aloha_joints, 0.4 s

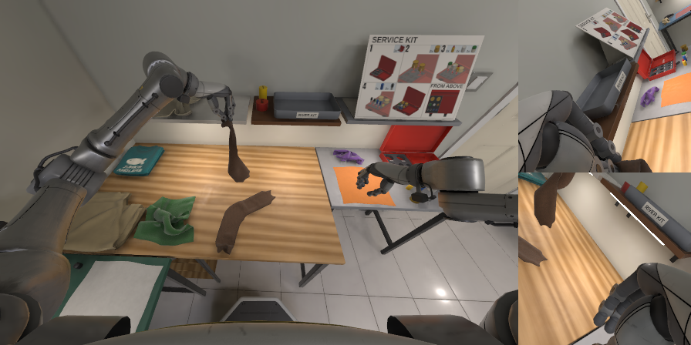R joints 71 102 -111 130 19 -13 65, 495 -378 243, 8 5 -100, 86 50 9, 20, tips 16 32 134, 25 68 135, 6 69 136, -11 70 131. L joints 55 45 -30 107 74 -69 2, 694 107 408, 14 -21 -97, -53 81 -25, 0, tips 17 -40 135, 25 -51 135, 8 -53 136, -11 -51 132. Torso joints 819. Base. Head 0 48. Camera 134 -1 736, 67 0 -75, 0 -100 0
[0.962, 0.785, -0.520, 1.871, 1.293, -1.198, 0.039, 0.00, 0.017, -0.040, 0.135, 0.025, -0.051, 0.135, 0.008, -0.053, 0.136, -0.011, -0.051, 0.132, 1.242, 1.778, -1.942, 2.274, 0.340, -0.223, 1.133, 0.19, 0.016, 0.032, 0.134, 0.025, 0.068, 0.135, 0.006, 0.069, 0.136, -0.011, 0.070, 0.131, 0.819, 0.000, 0.000, 0.000, -0.002, 0.839]

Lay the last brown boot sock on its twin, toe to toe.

[1.035, 0.687, -0.566, 1.797, 1.365, -1.202, -0.080, 0.00, 0.023, -0.085, 0.110, 0.018, -0.027, 0.122, 0.005, -0.038, 0.128, -0.011, -0.052, 0.132, 1.241, 1.779, -1.941, 2.273, 0.339, -0.221, 1.134, 0.19, 0.015, 0.032, 0.135, 0.025, 0.068, 0.135, 0.006, 0.070, 0.135, -0.011, 0.070, 0.131, 0.819, 0.000, 0.000, 0.000, -0.001, 0.839]
